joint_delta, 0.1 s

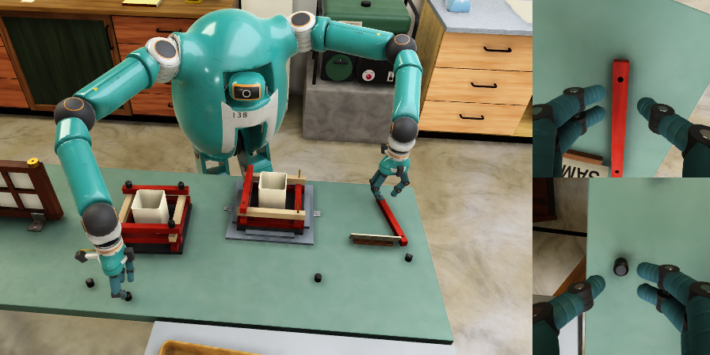R joints 67 75 -74 65 98 -72 -156, 493 -516 55, 0 1 -100, -93 36 0, 30, tips 0 -24 145, 12 23 146, -12 23 147. L joints 85 60 -90 83 -84 70 112, 515 279 62, -1 0 -100, 30 96 0, 30, tips 0 24 146, 12 -22 146, -12 -23 147. Torso joints 485. Base. Camera 1203 -495 945, -67 35 -65, 45 89 1

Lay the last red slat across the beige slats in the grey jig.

R500500500501500500500501t500500500i500500500m500500500 L498499499500498498501499t500500500i500500500m500500500 B500500500
